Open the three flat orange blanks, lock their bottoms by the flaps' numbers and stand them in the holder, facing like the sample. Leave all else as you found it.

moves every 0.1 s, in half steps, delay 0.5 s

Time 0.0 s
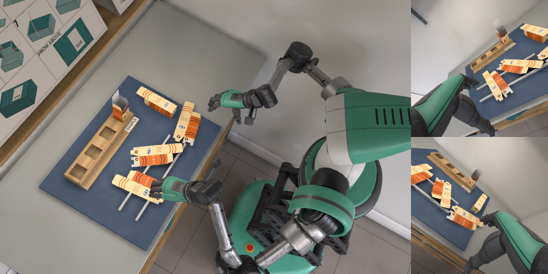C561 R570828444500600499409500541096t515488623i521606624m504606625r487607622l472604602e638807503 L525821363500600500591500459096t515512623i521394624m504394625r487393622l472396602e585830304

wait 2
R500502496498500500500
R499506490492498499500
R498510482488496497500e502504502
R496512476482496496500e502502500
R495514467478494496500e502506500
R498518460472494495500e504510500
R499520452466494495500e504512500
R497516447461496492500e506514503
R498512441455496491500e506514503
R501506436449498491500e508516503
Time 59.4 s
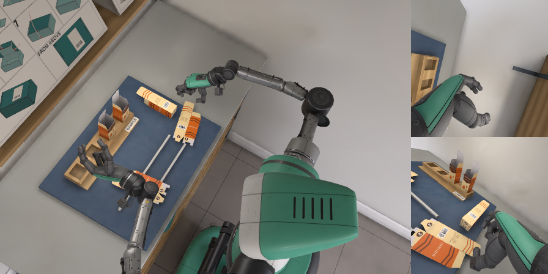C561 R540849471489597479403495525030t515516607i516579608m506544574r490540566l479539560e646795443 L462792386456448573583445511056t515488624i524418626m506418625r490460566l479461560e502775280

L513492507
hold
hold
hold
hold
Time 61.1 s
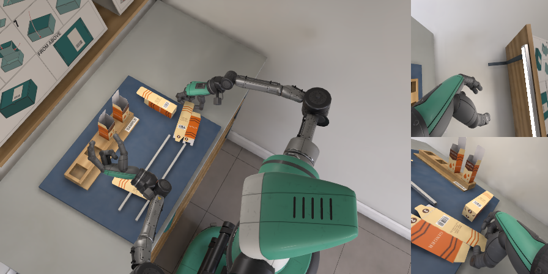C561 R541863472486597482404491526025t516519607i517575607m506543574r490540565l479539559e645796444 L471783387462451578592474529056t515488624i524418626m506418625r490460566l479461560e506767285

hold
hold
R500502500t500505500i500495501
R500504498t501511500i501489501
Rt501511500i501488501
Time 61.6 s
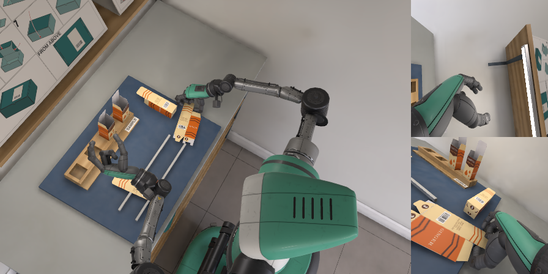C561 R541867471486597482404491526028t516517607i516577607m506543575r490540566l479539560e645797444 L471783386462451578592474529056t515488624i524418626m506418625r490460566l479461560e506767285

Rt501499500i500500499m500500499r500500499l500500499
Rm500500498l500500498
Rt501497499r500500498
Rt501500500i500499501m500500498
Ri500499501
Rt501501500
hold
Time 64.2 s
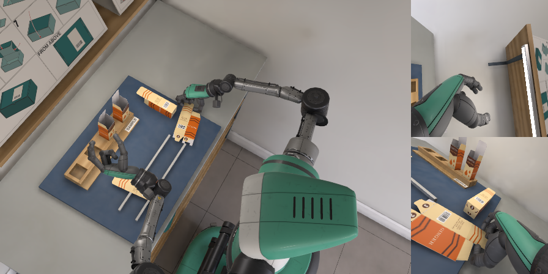C561 R541867471486597482404491526021t516521607i517572607m506544572r490540564l478539558e645797444 L471783387462451578592474529056t515488624i524418626m506418625r490460566l479461560e506767285

Rt500504500i500496501m500500503r500500502l501500502
hold
Rt501504500i501495500m500500502
Ri501496500
Rt500502500
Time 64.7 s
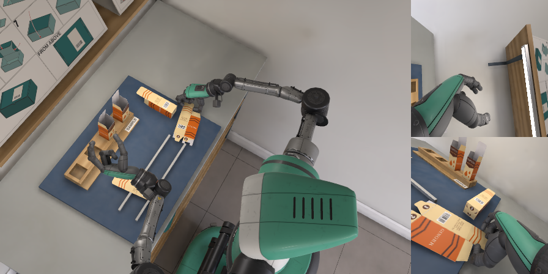C561 R541866471486597482404491526021t517522606i517572607m506544572r490540564l478539558e645797444 L471783386462451578592474529056t515488624i524418626m506418625r490460566l479461560e506767285

Rt500502500i500498500
Rt499500500
Rt500498500i500501500
Rt499493501i499507500
Rt499490502i499511500
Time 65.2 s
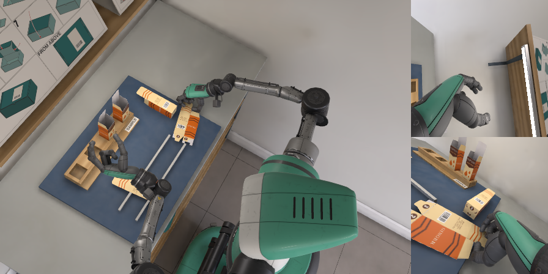C561 R541866471486597482404491526013t517527607i518566608m506543574r490540566l479539560e645797444 L471783387462451578592474529056t515488624i524418626m506418625r490460566l479461560e506767285

Rt498491501i498510500
Rt499493500i499506499
Rt499496499
Rt501499499
Rt501501499
hold
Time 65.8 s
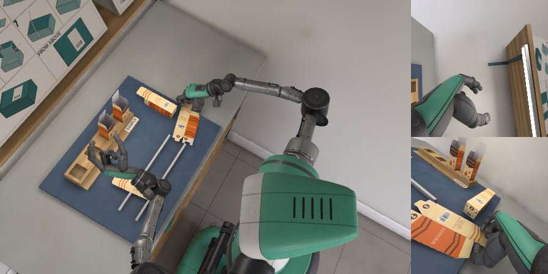C561 R541866472486597482404491526021t516522607i517572608m506543574r490540566l479539560e645797444 L471783387462451578592474529056t515488624i524418626m506418625r490460566l479461560e506767285

R498500500
R496500500
R496500500
R498504500
R498506500
R500508500
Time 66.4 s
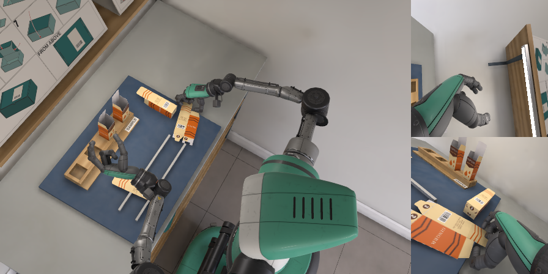C561 R541866471486597482404491526029t516517607i516578607m506543574r490540566l479539560e645797444 L471783387462451578592474529056t515488624i524418626m506418625r490460566l479461560e506767285

Rt499499500
hold
hold
hold
Rt500504500i501496500
Rt501510500i501491501
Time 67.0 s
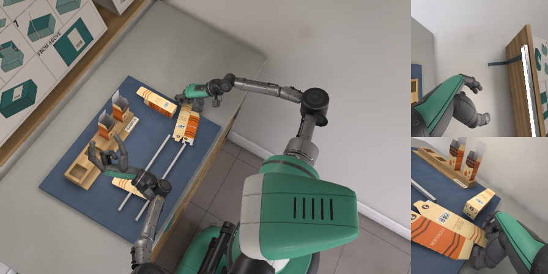C561 R540866472486597482404491526028t517517606i516578607m506543574r490540566l479539560e644797444 L471783386462451578592474528056t515488624i524418626m506418625r490460566l479461560e506767285

Rt501512500i501488501
Rt500503500i500500499m500500499l500500499
Rt500499500i500502500r500500499
Rt500499500i500502500m500500498r500500498l500500498
hold
R500504498
Ri500499500m500500499
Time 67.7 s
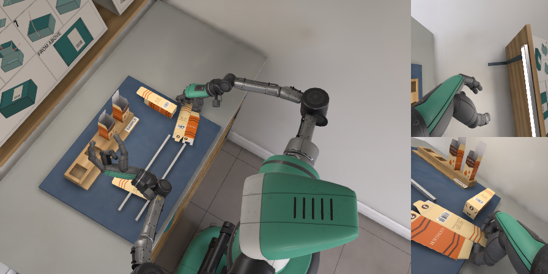C561 R540867472486597482404491526016t517524606i517568608m506543574r490540566l479539560e644797444 L471783386462451578592474528056t515488624i524418626m506418625r490460566l479461560e506767285

Rt500500501 L500500500
hold
hold
Rt500500501
Ri500499500
hold
Rt500501500
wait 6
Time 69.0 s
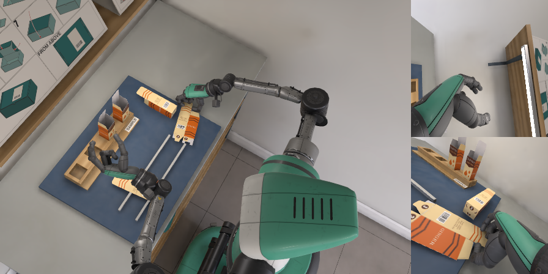C561 R540867472486597482404491526016t517525605i517569607m506543572r490540564l479539558e644797444 L471783386462451578592474529056t515488624i524418626m506418625r490460566l479461560e506767285

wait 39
R498504502
R500504504
R501504506t500500501
R503504508
R503504510
R503502512t500501500
R503502512i500500501
R503502512
R503502510i500499500
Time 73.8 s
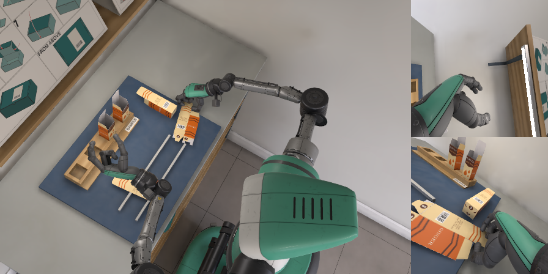C561 R540867472486597482404491526016t517525606i517568607m506543572r490540564l479539558e644798444 L471783386462451578592474529056t515488624i524418626m506418625r490460566l479461560e506767285

hold
hold
hold
R500498500
hold
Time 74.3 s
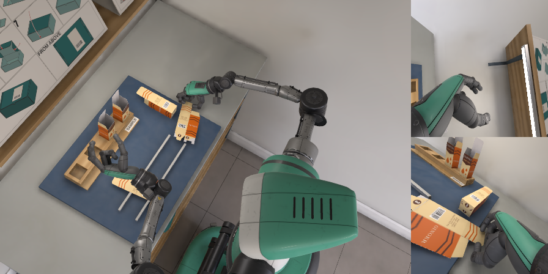C561 R541867476486597482404491526015t517526606i517568607m506543572r490540564l479539558e643798445 L471783386462451578592474529056t515488624i524418626m506418625r490460566l479461560e506767285

Rt500501500
R500500500
hold
hold
hold
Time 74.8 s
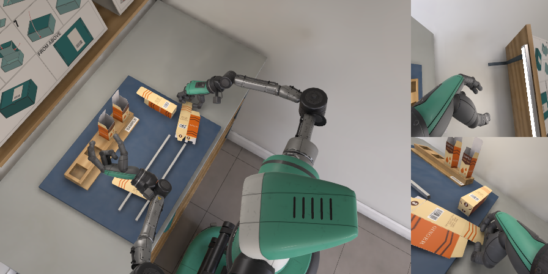C561 R541867476486597482404491526014t517526606i517567607m506543572r490540564l479539558e643798445 L471783386462451578592474529056t515488624i524418626m506418625r490460566l479461560e506767285

hold
Rt500497501i500503501m500500501
Rt499492501i499508501m500500502r500500501l500500501
Rt498490501i498510501m500500502r500500502l500500502
Rt499493500i499509500m500500502
Ri499506500
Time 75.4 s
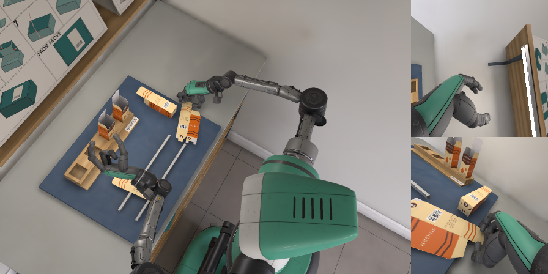C561 R541867476486597482404491526014t517527606i517567607m506543572r490540564l479539558e643798445 L471783386462451578592474529056t515488624i524418626m506418625r490460566l479461560e506767285

Ri500502500
Ri500499500
R500498500500498498500
R498498502502494496500
R496498502505488492500
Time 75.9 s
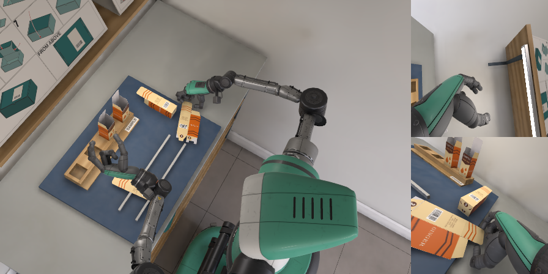C561 R541867476486597482404491526028t515517607i516577608m506543574r490540566l479539560e643798445 L471783386462451578592474529056t515488624i524418626m506418625r490460566l479461560e506767285

R494496501507486491500
R494496501507488493500
hold
hold
hold
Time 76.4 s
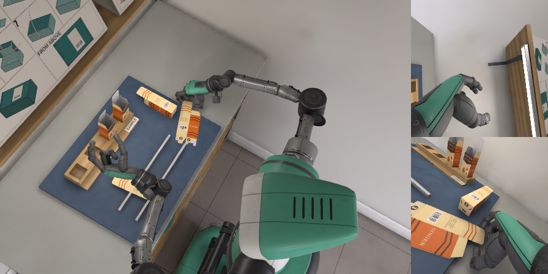C561 R541867476490598483403494522029t516516607i516578608m506543575r490540566l479539560e642799445 L471783386462451578592474529056t515488624i524418626m506418625r490460566l479461560e506767285

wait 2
R500502500500502500500t500501500
R500504500500506500500t500503499i500497499m500500498r500500499l500500499
R500504500500508500500t501500500i500499500m500501500r499500500l501500500
R500502500500506500500m500500501r499500500
Rt500499500m500500501r500500501
hold
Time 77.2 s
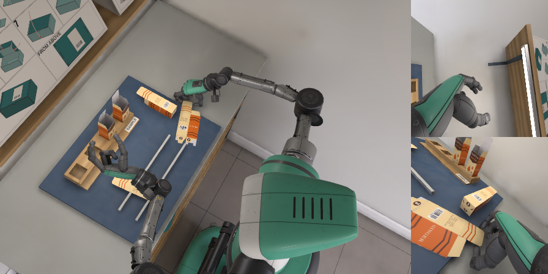C561 R540867476494599485401496517029t516516607i516578608m506543575r490540566l479539560e640801446 L471783386462451578592474529056t515488624i524418626m506418625r490460566l479461560e506767285

hold
Rt501505500i501495500
hold
Ri501495500
Rt500501500i500495500
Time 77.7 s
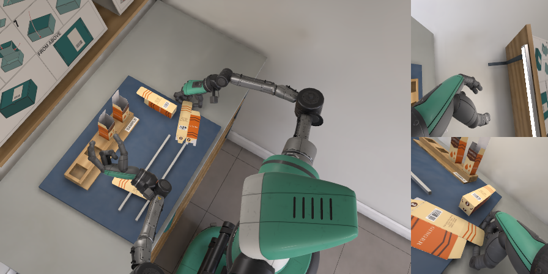C561 R540868477493599485402496521028t516517607i516577608m506544575r490540566l479539560e641800445 L471783386462451578592474529056t515488624i524418626m506418625r490460566l479461560e506767285

Rt500499499i500499499m500500499r500500499l500500499
Rm500500497r500500497l500500498
Rt500501499i500499499
Rm500500497r500501498l500500498
Rt500501500r500501498
Ri500498500l500501499
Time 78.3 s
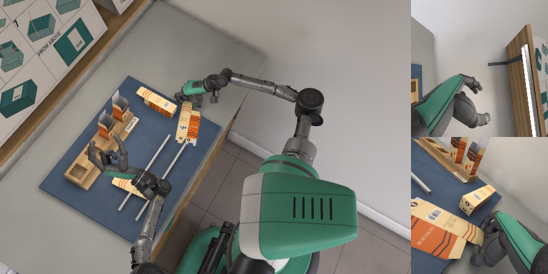C561 R540868477493599485402496521021t517521607i517571608m506544575r490540567l479539560e641800445 L471783386462451578592474529056t515488624i524418626m506418625r490460566l479461560e506767285

Rt500501500m500500499
hold
hold
R500500502
R500500504
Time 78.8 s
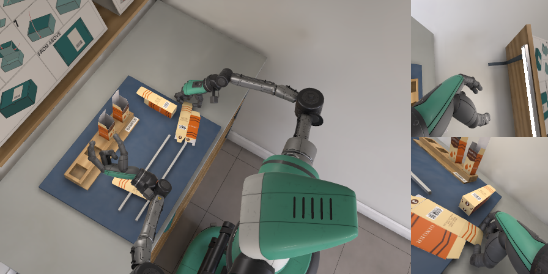C561 R540868477493599485402496521021t517521606i517571607m506544571r490541563l479539557e641800445 L471783386462451578592474529056t515488624i524418626m506418625r490460566l479461560e506767285

R501500508
R505500513
R507500515
R505500515500502500500
R505498515
R505498513
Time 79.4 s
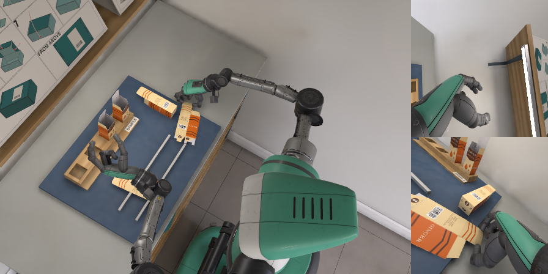C561 R540868477493599485402496521021t517521606i517570608m506544570r490541562l478540557e641801446 L471783386462451578592474529056t515488624i524418626m506418625r490460566l479461560e506767285

Ri500498499
R500500502
hold
hold
hold
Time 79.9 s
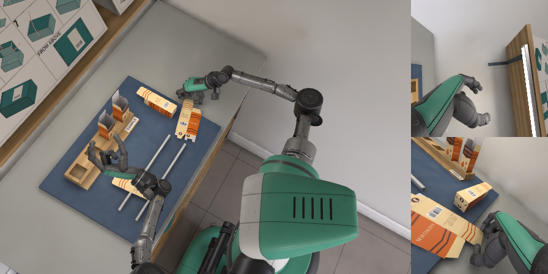C561 R542868481493599485402496522020t517522606i517570607m506544570r490541562l478540557e640801446 L471783386462451578592474529056t515488624i524418626m506418625r490460566l479461560e506767285

Ri500499500
Ri500499500
Rt500499500i500501500
Rt500498500i500502500
Rt500497500i500503500
Rt498497501i499503500
Rt499496501i499503500
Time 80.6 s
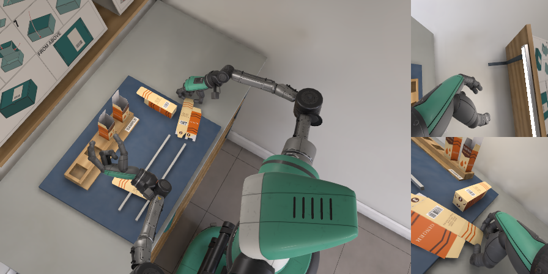C561 R542868481493599485402496522020t517522606i517570607m506544570r490541562l478540557e640801446 L471783386462451578592474529056t515488624i524418626m506418625r490460566l479461560e506767285

Rt500498500i500504500m500500502r500500502l500500501
Ri500503500m500500503l500500502
Rm500500503r500500502l500499502
R500498498m500500502r500500502l500500501
R499498494498498500500l501500501
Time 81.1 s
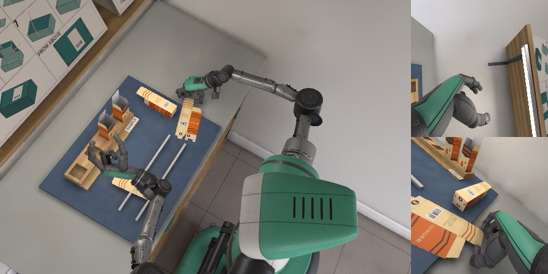C561 R542868481493599485402496522025t516518606i516573608m506544570r490541562l478540557e640801446 L471783386462451578592474529056t515488624i524418626m506418625r490460566l479461560e506767285

R499498488494498501500m500500501l501500501
R498498482492498501500r500499501
R500500482492500501500
R498498484492500501500
R499498488494500501500
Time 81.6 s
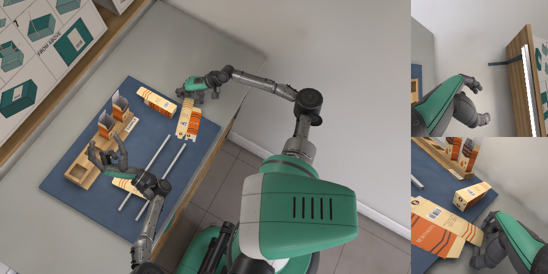C561 R542868481493599485402496522028t517517607i516577608m506544573r490541565l478540559e640801446 L471783387462451578592474529056t515488624i524418626m506418625r490460566l479461560e506767285

hold
hold
R500500500
hold
hold
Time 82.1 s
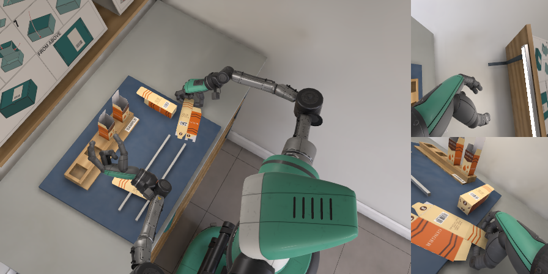C561 R541867477492597479402497521028t517517607i516577608m506544574r490540566l479539559e640801446 L471783386462451578592474529056t515488624i524418626m506418625r490460566l479461560e506767285

R500500500t500506500i500494500
R500502498t501511500i501489500
Rt500508500i500496500
Rt500498500i500502500m500500499r500500499l500500499
Rt500497499r500501498
Rm500500498
Rt500500499i500499500l500500499
Rt500501500r500500499
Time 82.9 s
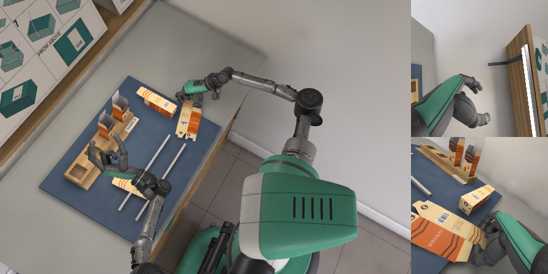C561 R541868476492597478402496521019t517523607i517571608m506544574r490540566l479539559e640801446 L471783386462451578592474529056t515488624i524418626m506418625r490460566l479461560e506767285

hold
Rt500501500
hold
Ri500499500
Rt500501500
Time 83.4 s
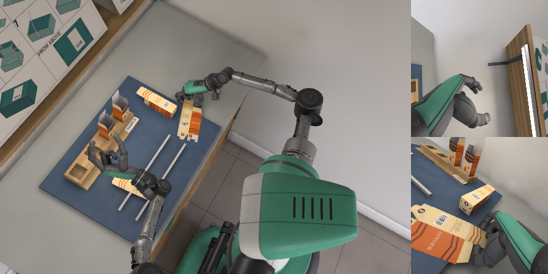C561 R541868476492597478402496521022t517521606i517573608m506544572r490541565l479539558e640801446 L471783386462451578592474529056t515488624i524418626m506418625r490460566l479461560e506767285

hold
Ri500499499
hold
hold
R500492500 L500500496
